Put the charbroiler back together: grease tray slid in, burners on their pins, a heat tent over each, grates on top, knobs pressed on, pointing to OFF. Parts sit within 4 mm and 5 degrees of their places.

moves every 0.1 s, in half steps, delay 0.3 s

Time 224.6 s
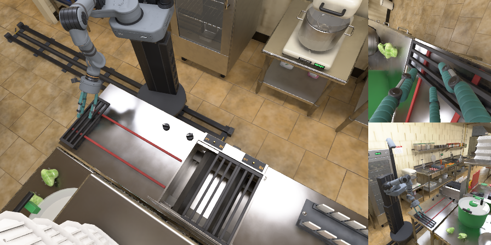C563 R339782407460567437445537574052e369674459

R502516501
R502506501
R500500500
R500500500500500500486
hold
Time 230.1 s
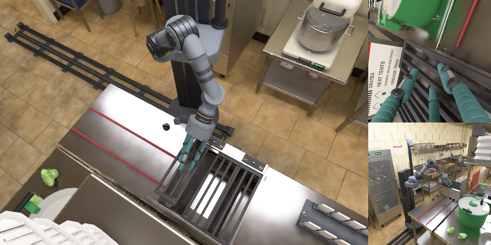C563 R480739322461567437444537574047e486649405

hold
hold
hold
hold
hold
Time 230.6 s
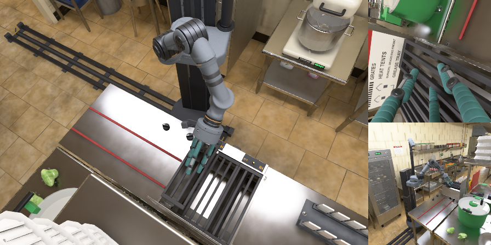C563 R485739319461567437444537574047e491649401

hold
hold
hold
hold
R495502493501500498500e499502486
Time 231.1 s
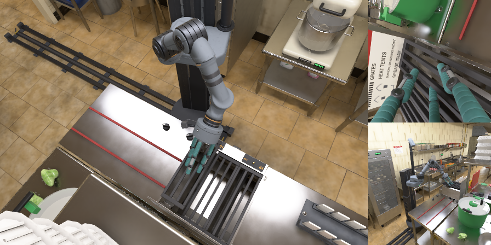C563 R485739319461567437444537574047e491649401

R489512482503502497500e497508476
R484516479503502497500e496512473
R487516481503500497500e497512479
R492510485
R497508495500500500500
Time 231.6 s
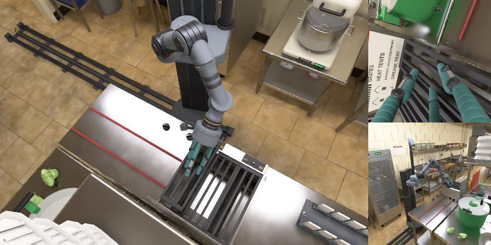C563 R484741316461568438446537575047e491650398

R498506499
R499508502496500502500
R499508504496500502500
R498504506497500503500
R499502507499500502500
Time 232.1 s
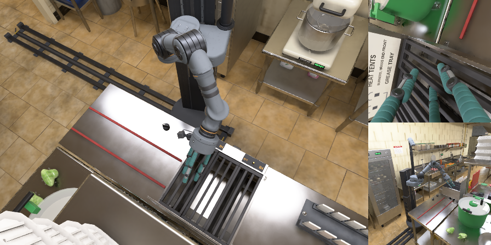C563 R482746312462570440446536576047e490653394

R500502506
R502500504
hold
hold
R500502503500500500510
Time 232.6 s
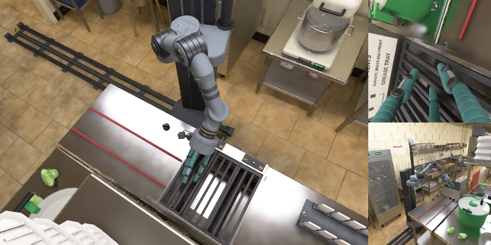C563 R481749313461568438446537576047e491656393

R500500503500500500505
hold
hold
R500502500
hold
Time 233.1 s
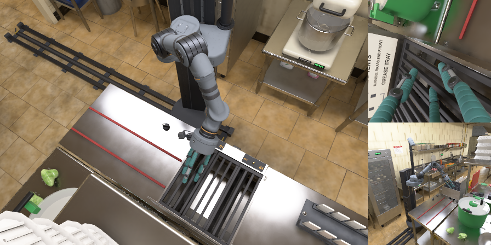C563 R481749313461568438446537575053e491656393

hold
hold
R502478504
R504456511500502497500
R504446535499514483500
R501446564500528469500
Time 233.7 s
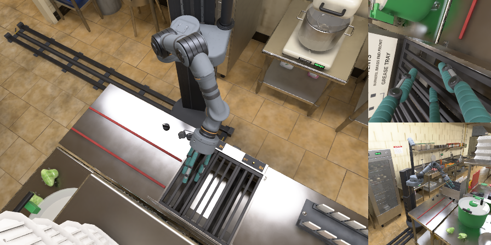C563 R482749313461568438446537575052e491656393

R499460588502540457500
R497482602503548453500
R496502604503552453500
R495514601508554454500
R495524595509556455500
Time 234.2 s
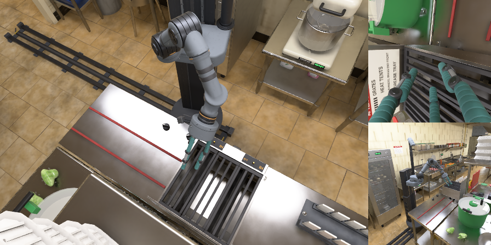C563 R483737326465575444469547583052e486643405

R496534591509558458500
R494546587511560462500
R495554583514560465500
R497566574516562466500
R497576566517562467500
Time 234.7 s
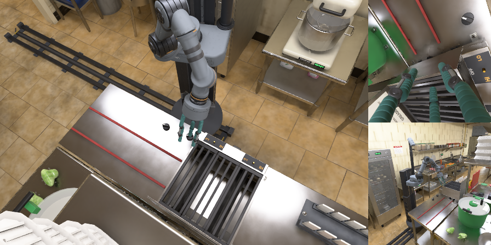C563 R482741353477590462533544584052e477635417

R496588557519564472500
R497594547521562476500
R500596534520556480500
R500588521516548485500
R500570513511534491500e498550456
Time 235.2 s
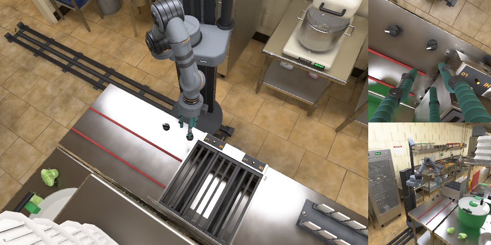C563 R481759371490598485583517553052e474639413

R499548504505520494500
R500524503503508497500
hold
hold
hold
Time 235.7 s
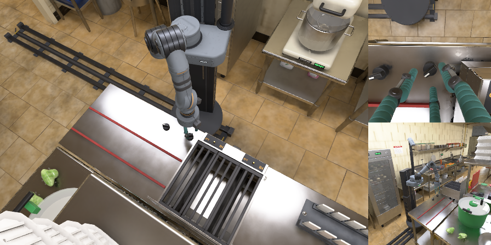C563 R481780377499600499598501518052e474652399

R498514499500502500500
R498528496500504500500
R500536494500504500500
R498536496
R498532499500502500500
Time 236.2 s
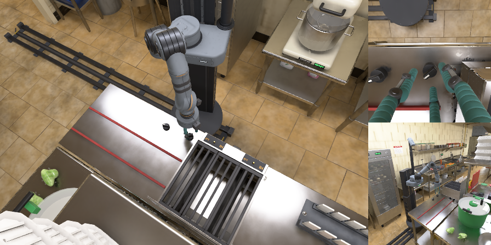C563 R481782377500600500599500516052e474654397

R500524500
R500514500
hold
R500500500
R500500500500500500473
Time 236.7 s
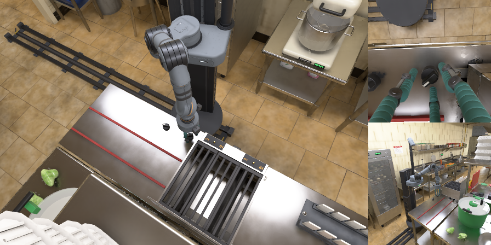C563 R481791376500600500599500514052e476661392

hold
hold
hold
hold
hold
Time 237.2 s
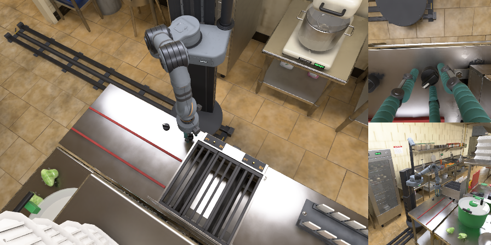C563 R481792376500600500599500514044e476662392

hold
hold
hold
hold
R500478500
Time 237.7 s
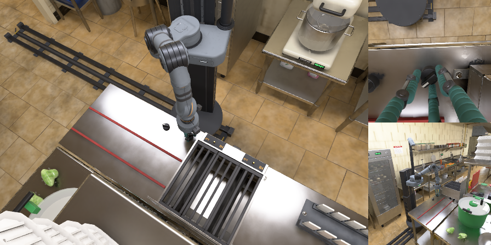C563 R481792376500600500599500514036e476662392

R503452503500498500500
R509428511500490500500
R518414516500482500500
R539406507500474500500
R562406492503470500500
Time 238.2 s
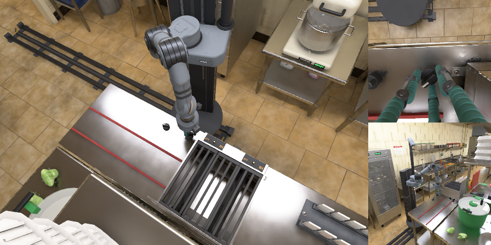C563 R481787376500600500599500514036e475658394

R583420473503468500500
R597436459502466501500
R602452451502464501500
R603464443500464500500
R606474438498462499500
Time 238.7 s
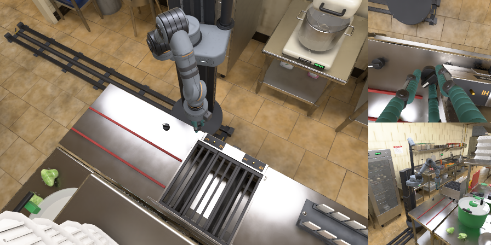C563 R494763375501600499593500537036e478642407

R604482433498464499500
R601490431498466499500
R601496428497466500500
R598502425497470500500
R593508422498474499500
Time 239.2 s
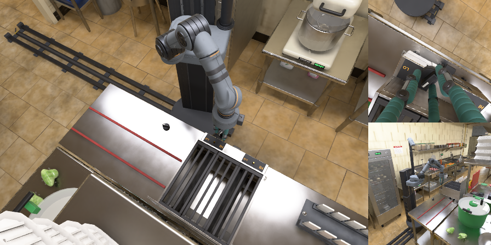C563 R522753359500600501575500567036e496646399

R578514424498482499500
R560518430496490499500
R535520446
R514520465
R503514481
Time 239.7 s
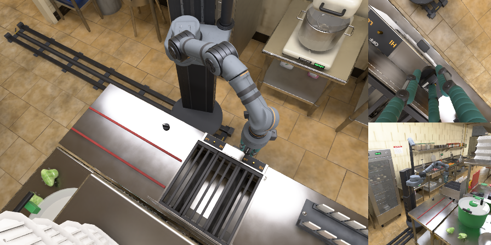C563 R547754339499600502555499584036e517663385

hold
hold
hold
hold
R498504499
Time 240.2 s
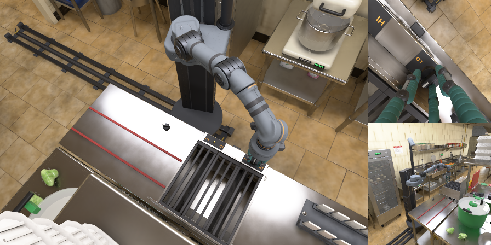C563 R552758331500600500554500584036e522673381

R500510497503498500500
R500512497
R501512498
R500510500
R499510502
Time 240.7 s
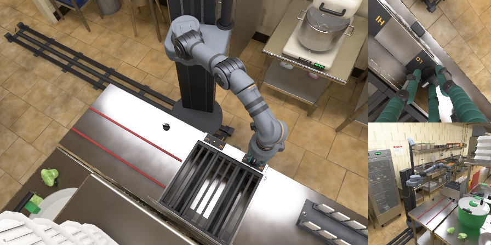C563 R552759331500600500553500585036e523674380

R500510500
R500512500
R500512500
R500512500
R502512501
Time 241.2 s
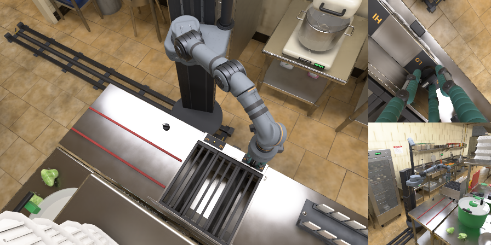C563 R552762330500600500553500585036e523676380

R502510501
R500500500
hold
hold
hold
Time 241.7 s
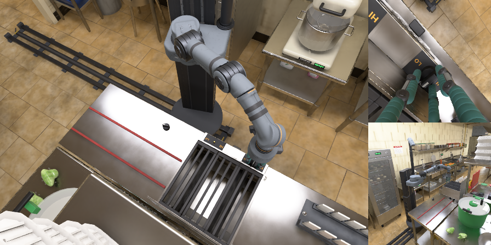C563 R552764330500600500553500585036e523677379

hold
hold
R500502500
R500506500
R499510502
R499516502
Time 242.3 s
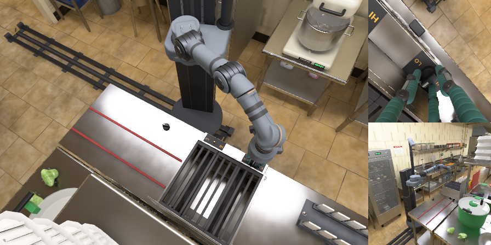C563 R552764330500600500553500585036e523677379

R499520502
R500526500
R500530500
R500534503
R500538503
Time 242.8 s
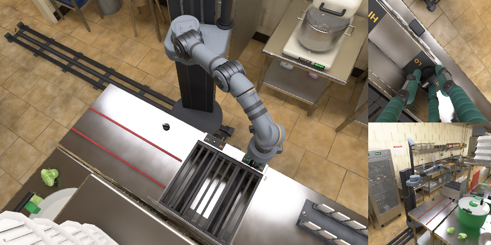C563 R552764330501600499553500585036e523677379

R500542503
R500544503
R504506493502500501500
hold
R502506494500500500500
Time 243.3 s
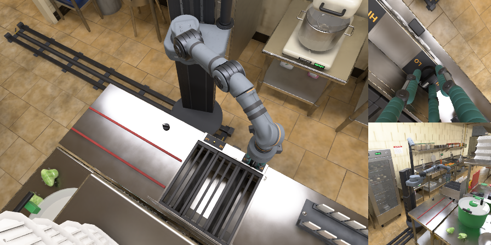C563 R552764330501600499553500585036e523677379

hold
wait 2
R502502494
hold
R502500494
hold
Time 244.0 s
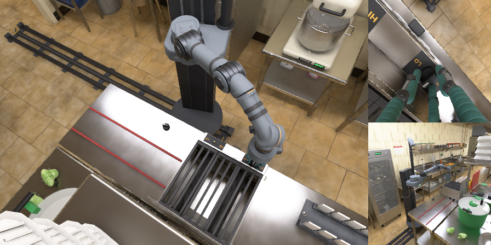C563 R552764330500600500553500585036e523677379

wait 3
R502498494
hold
R502496494
hold
hold
R502498494498500499510
R502500494
hold
R505500497
hold
hold
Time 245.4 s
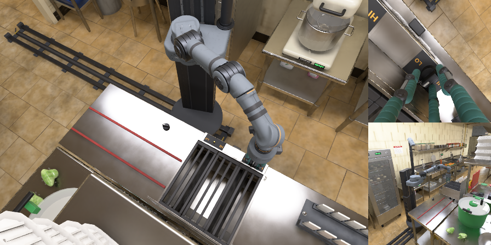C563 R551764330501600500553500585043e522677379

hold
hold
hold
hold
hold
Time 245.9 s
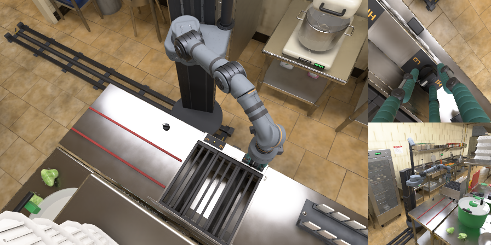C563 R552764329501600499553500585046e523677379

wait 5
R500480500
R499458504
R495446522500506500500
R483448541500516500505
R457456560502528501500
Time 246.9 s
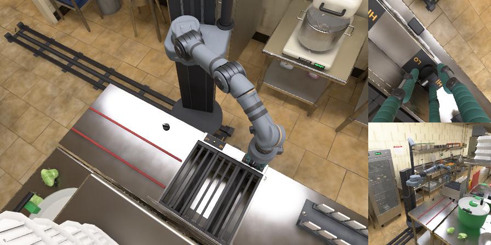C563 R552764329501600500553500585046e523676379

R429466574502538501500
R411480577502544501500
R404490573503548500500
R399498569503552500500
R396506564503554500500
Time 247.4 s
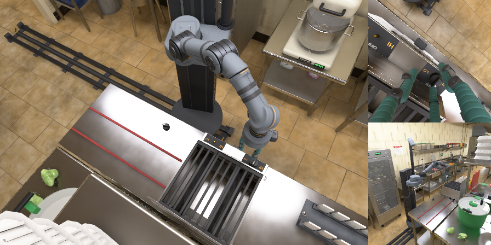C563 R546751340501600499566500575051e513657389

R393512558503554500500
R391518554502554501500
R392524547502550501500
R394532538504548501500
R408542519503540500500
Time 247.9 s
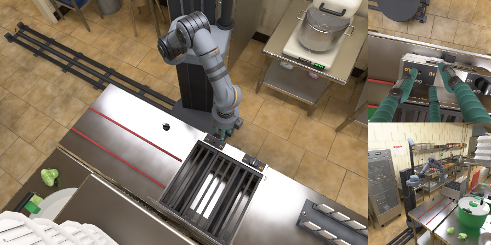C563 R516750360501600498595499532051e491642402

R426548500502532501500
R459544489502520501500
R485534487502510501500
R498518490
R501506496499502502500
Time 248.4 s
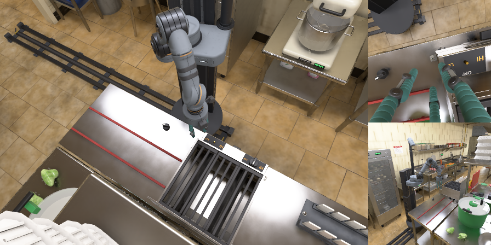C563 R491759369501600499600499494051e477641404

hold
hold
hold
R500500500
B499496500
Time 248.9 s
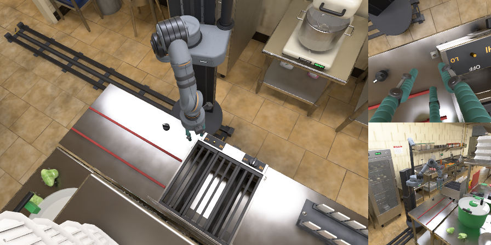C563 R488765366500600499599500486051e477644400

B496486500
B491473500
B487460500
B485450500
R496498502 B483446500
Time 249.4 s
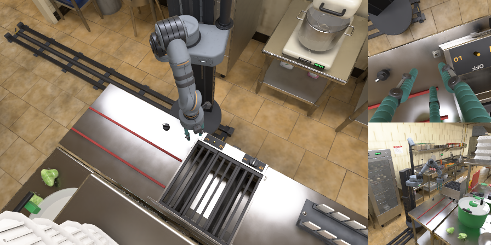C563 R485765368499600500599500486051e475644401

B482446500
B484450500
B487458500
B491470500
B495484500
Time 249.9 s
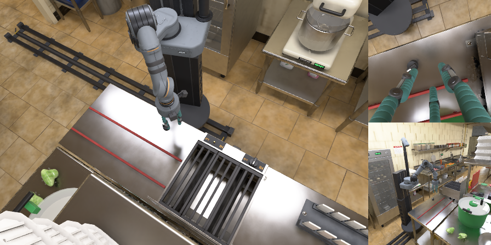C563 R460765384500600499599500486051e451644416

hold
hold
hold
hold
hold
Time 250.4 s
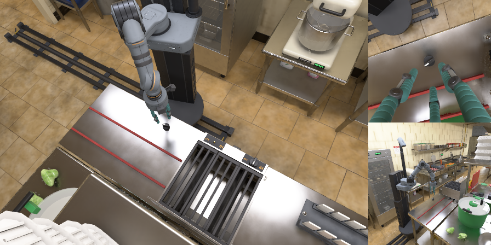C563 R450765390500600499599500486051e438644424

hold
hold
hold
hold
hold
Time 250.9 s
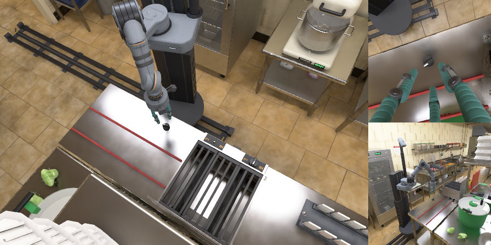C563 R450765390500600499599500486051e439644424

R499496520500502500500
R499498541500504500500
R497522550500508500500
R496550539500510500500
R497564500503512500500
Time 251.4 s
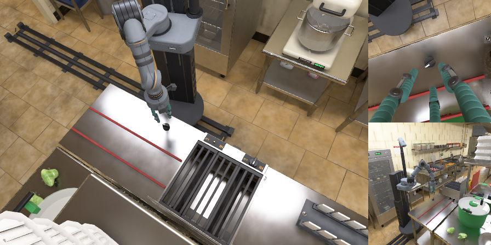C563 R450765393500600499599500485051e439643425

R500560463503510500500
R502544454500506500500
R502526467500504500500
R499512486
hold
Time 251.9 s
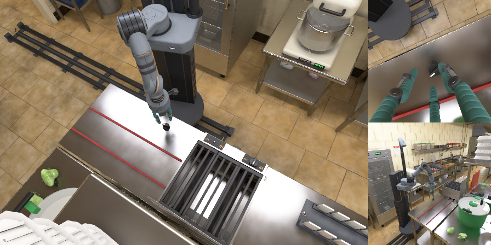C563 R449778394500600500597500476051e441650419

hold
hold
hold
hold
R501516498
R503532500
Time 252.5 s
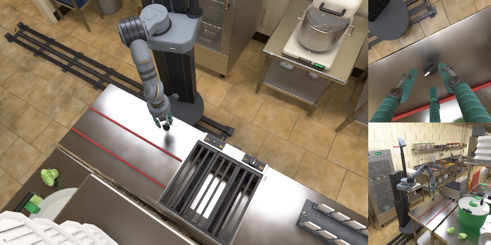C563 R449781391500600501597500475051e442654415

R503540500
R501540498
R500536500
R499528502
R500514500
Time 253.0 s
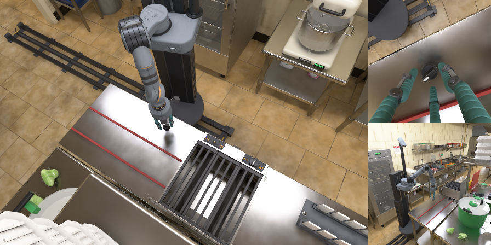C563 R450787391500600501597500475051e443658412

R500504500
hold
R500500500498500499474
R500500500
R499500502500500500500
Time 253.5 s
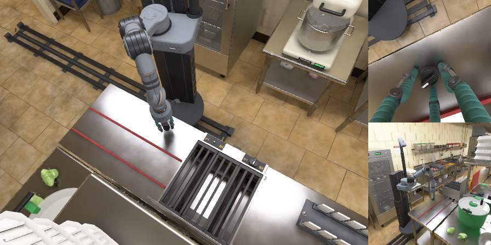C563 R450792391500600500597500475051e444663409

hold
R500500500
hold
hold
hold
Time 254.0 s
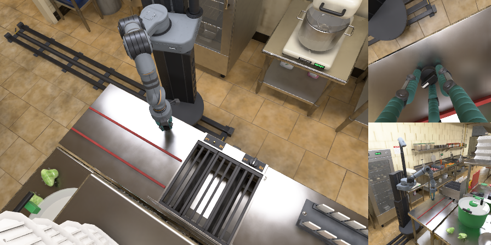C563 R450792391500600500597500475037e444663409

hold
hold
R500478500
R505454497500496500500
R524434487500480500500
